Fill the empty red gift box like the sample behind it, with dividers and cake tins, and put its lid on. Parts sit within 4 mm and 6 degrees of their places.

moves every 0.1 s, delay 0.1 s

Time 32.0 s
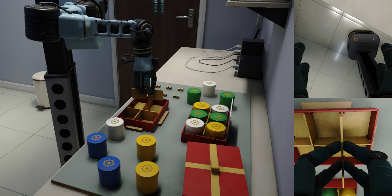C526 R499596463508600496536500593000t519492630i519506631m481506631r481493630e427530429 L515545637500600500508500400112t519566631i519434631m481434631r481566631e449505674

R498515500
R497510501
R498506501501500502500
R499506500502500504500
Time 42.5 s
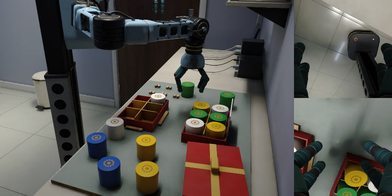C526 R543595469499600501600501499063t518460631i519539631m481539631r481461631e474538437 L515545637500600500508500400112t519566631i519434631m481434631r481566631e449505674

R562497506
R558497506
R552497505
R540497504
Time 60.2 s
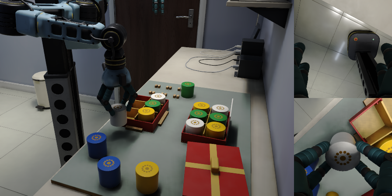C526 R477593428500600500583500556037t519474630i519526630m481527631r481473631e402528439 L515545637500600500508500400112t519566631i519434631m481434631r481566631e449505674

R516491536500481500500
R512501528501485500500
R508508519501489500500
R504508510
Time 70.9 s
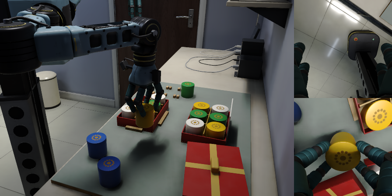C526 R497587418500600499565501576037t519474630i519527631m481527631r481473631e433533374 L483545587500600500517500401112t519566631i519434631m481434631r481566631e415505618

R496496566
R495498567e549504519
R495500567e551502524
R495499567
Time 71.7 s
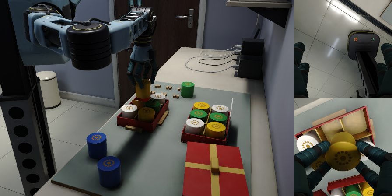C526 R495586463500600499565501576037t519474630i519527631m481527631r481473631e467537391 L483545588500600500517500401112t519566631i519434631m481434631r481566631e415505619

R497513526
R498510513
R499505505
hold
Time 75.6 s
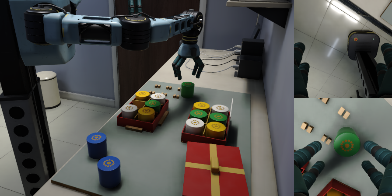C526 R542593499499600499596501527064t518460631i519539631m481540631r481460631e489539442 L483545588500600500517500401112t519566631i519434631m481434631r481566631e414505619

hold
hold
hold
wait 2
R499500498
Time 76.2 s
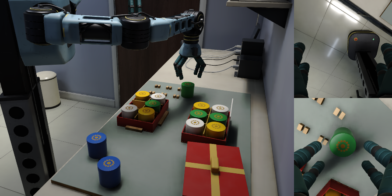C526 R543593499500600499597500526064t518460631i519539631m481540631r481460631e489539444 L483545588500600500517500401112t519566631i519434631m481434631r481566631e414505619

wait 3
R499507498
R499515498
R498522498
R498523499t500504500i500497500m500496500r500504500
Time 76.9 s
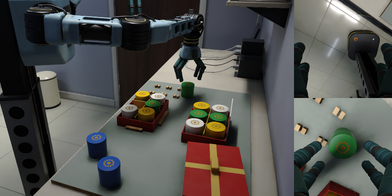C526 R543597499500600499597500526064t518460631i519539631m481540631r481460631e489540444 L483545588500600500517500401112t519566631i519434631m481434631r481566631e414505619

R499519499i500493500m500493500r500507500
R499514499t500504500i500495500m500495500r500505500
R499508499t500512500i500488500m500488500r500512500
R498505499t500512500i500488500m500488500r500512500
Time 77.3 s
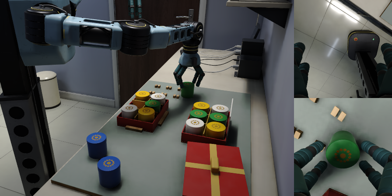C526 R543603499500600499597500526055t518464631i519535631m481535631r481465631e489544445 L483545588500600500517500401112t519566631i519434631m481434631r481566631e414505619

Rt500511500
Rt500503499i500493499m500493499r500507499
R499500499t500508497i500485496m500485496r500514496
Rt500514495i500476492m500476492r500522492
hold
R498498498t500508498i500485496m500485496r500514496
R495491496500501500500
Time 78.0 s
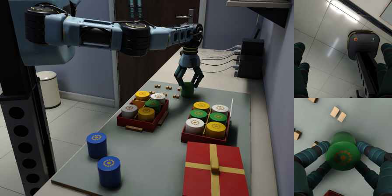C526 R543604499500600499597500526038t519473630i519527631m481527631r481474631e489544445 L483545588500600500517500401112t519566631i519434631m481434631r481566631e414505619

R491482492500503500500e501491486
R479475483501507500500t500509498i500484496m500484496r500515496e501490468
R467472473501511500500t500511498i500481495m500482495r500517495e498488452
R458472466500514501500t500512497i500479494m500480494r500520494
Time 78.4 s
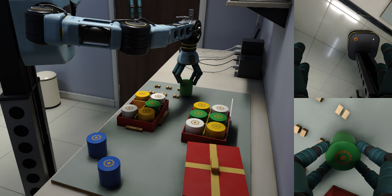C526 R540599497500600500597500523039t519473630i519527631m481527631r481473631e489542439 L483545588500600500517500401112t519566631i519434631m481434631r481566631e414505619

R454472462500515501500t500513497i500478493m500479493r500521493
R452473462500516501500
R451476461500516501500
R449485460500516502500
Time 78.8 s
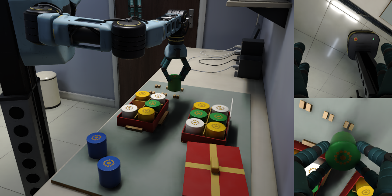C526 R525590485501600500600499505038t519473630i519527631m481526631r481474631e485539419 L483545588500600500517500401112t519566631i519434631m481434631r481566631e414505619

R448492459500516502500
R448498458500516502500
R449499459500516501500
R451502462499515501500e464497459
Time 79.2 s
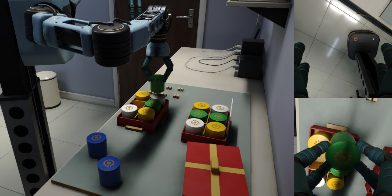C526 R507586471501600501599499486038t519473630i519527631m481526631r481474631e476539401 L483545588500600500517500401112t519566631i519434631m481434631r481566631e414505619

R456505467499514501500e466494466
R468510475499511501500e473498476
R479513484500508501500e481502485
R489510492
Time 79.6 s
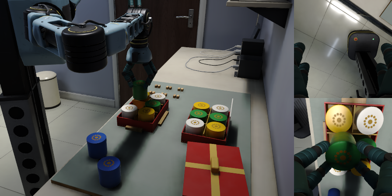C526 R491588459501600500595499469038t519473630i519527631m481526631r481474631e464538388 L483545588500600500517500401112t519566631i519434631m481434631r481566631e415505619

R495505496500502501500
hold
hold
hold
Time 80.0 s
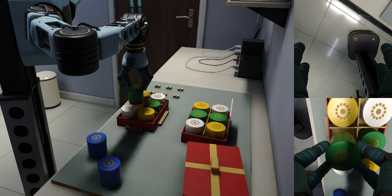C526 R489591457500600500594500466038t519473630i519527631m481526631r481474631e461538386 L483545588500600500517500401112t519566631i519434631m481434631r481566631e415505619

R499502501499500500500
R499506501
R499509500
R499511500499500500500
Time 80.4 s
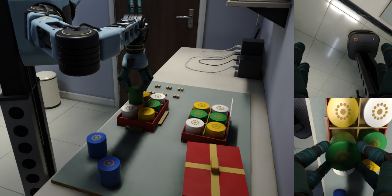C526 R489592457500600499594500466038t519473630i519527631m481526631r481474631e461539386 L483545588500600500517500401112t519566631i519434631m481434631r481566631e415505619

R499514500
R499518500
R499520500
R499520499
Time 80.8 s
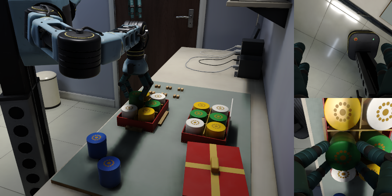C526 R489597457500600498594500466038t519473630i519527631m481526631r481474631e462540387 L483545588500600500517500401112t519566631i519434631m481434631r481566631e415505619

R499516500
R499511500
R499506500
hold
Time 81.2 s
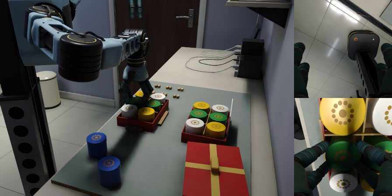C526 R489603457500600498594500466038t519473630i519527631m481526631r481474631e462542387 L483545588500600500517500401112t519566631i519434631m481434631r481566631e415505619

hold
R499500499t499509498i501483495m501484495r501516495
R499499499t500503500i500494499m500495499r500505499
R499498500t500499500i500501500m500501500r500499500
R499496500t500497500i500503500m500503500r500497500
R499490500t500496500i500504500m500504500r500496500
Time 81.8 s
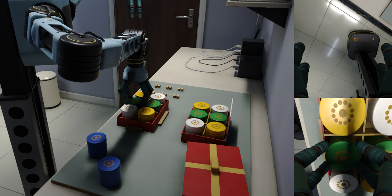C526 R489603457500600498594500466040t519472631i519528631m481527631r481472631e461542387 L483545588500600500517500401112t519566631i519434631m481434631r481566631e415505619

R501484497
R509481484500499500500m500503500
R518483470i500502500r500498500
R525488456500498500500t500499500m500502500
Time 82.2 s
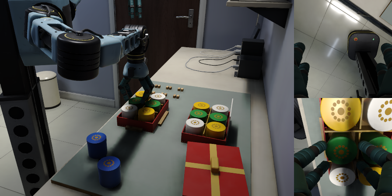C526 R490599456500600498594500466047t519468631i519531631m481531631r481469631e461541386 L483545588500600500517500401112t519566631i519434631m481434631r481566631e415505619

R529493450500498500500
R531496447500497500500
R532497446500497500500t499505500i500495500m500495500r500505500
R532497446500497499500
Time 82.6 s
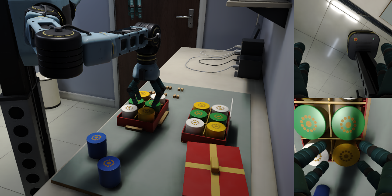C526 R500595439499600499595501468049t519468631i519532631m481532631r481468631e452538380 L483545588500600500517500401112t519566631i519434631m481434631r481566631e415505619

R531497446500497499500
R531497446499497499500t500501500i500498500m500498500r500502500
R531497446499497499500t500506499i500491498m500491498r500509498
R531497447499497500500t500502500i500496500m500496500r500504500
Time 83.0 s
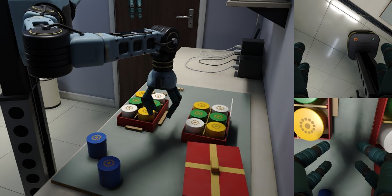C526 R512594420499600500596501472040t518472631i519528631m481528631r481472631e448537378 L483545588500600500517500401112t519566631i519434631m481434631r481566631e415505619

R532498447499497500500t500508498i500488497m500488497r500512497
R532497447t500499501i500503501m500502501r500497501e512499505
R532497447499497499500t500498501i500504501e516498508
R532497447499497499500
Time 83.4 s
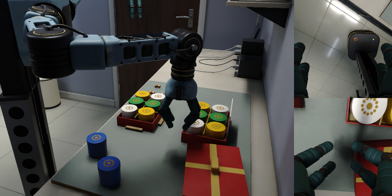C526 R523594401499600500597501475026t518478630i519520629m481520629r481480629e450537380 L483545587500600500517500401112t519566631i519434631m481434631r481566631e415505619

R531497448499497499500
R529497452499497499500
R526497458m500501500
R520498467499498499500
